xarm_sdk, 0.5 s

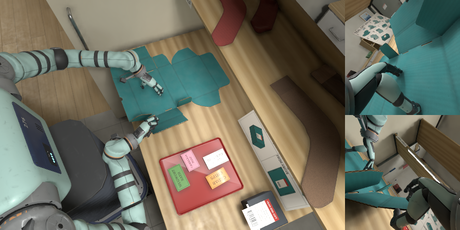R 393 -30 94, 67 0 -74, 73 21 66, 29, tips 12 10 91, 13 68 92, 5 36 63. L 486 174 13, 2 -1 -100, -57 82 -3, 81, tips 14 7 102, 18 -89 104, 3 -90 105. Base. Camera 281 -315 912, 23 33 -92, 85 -53 2
right.set_servo_cartesian([392.7, -29.6, 93.6, 138.5, 7.9, 99.1])
right.set_gripper_position(311)
right.move_thumb(12.4, 10.2, 90.8)
right.move_index(13.1, 68.4, 91.6)
right.move_middle(4.9, 36.2, 62.7)
left.set_servo_cartesian([485.6, 174.0, 13.1, -178.5, 0.6, -145.0])
left.set_gripper_position(850)
left.move_thumb(14.3, 7.4, 102.3)
left.move_index(17.8, -89.0, 104.3)
left.move_middle(2.7, -90.1, 105.2)
base.move(0.0, 0.0, 0.0)

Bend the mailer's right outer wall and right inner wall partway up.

right.set_servo_cartesian([408.4, 22.9, 118.7, 153.8, 18.2, 112.4])
right.set_gripper_position(300)
right.move_thumb(13.4, 11.2, 90.8)
right.move_index(13.1, 69.1, 91.6)
right.move_middle(4.9, 36.2, 62.8)
left.set_servo_cartesian([483.5, 175.3, 1.8, -180.0, 0.1, -145.2])
left.set_gripper_position(735)
left.move_thumb(14.3, 6.4, 102.3)
left.move_middle(4.6, -80.0, 107.9)
base.move(-0.1, 0.1, 0.0)
